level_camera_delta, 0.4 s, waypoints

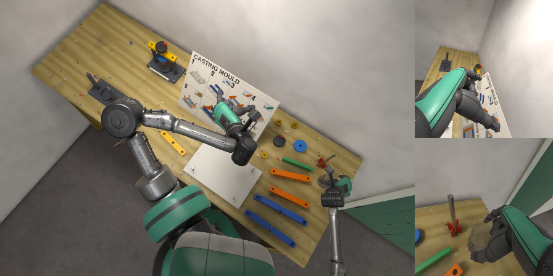R 523 1194 229, -8 92 38, 98 0 20, 48, tips 15 3 125, 15 90 126, 6 44 74, -10 40 66, -22 39 60. L 92 828 416, 41 54 74, 87 1 -49, 72, tips 15 12 123, 15 -105 124, 6 -44 74, -10 -40 66, -21 -39 62. Base. Camera 1282, 0 95 33, 100 0 0

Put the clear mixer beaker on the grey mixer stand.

R500500500500500500495t500503500i500496500m500500500r499500500l501500500 L497499514498507501480t500488501i500517499m500500500r500500500l500500498
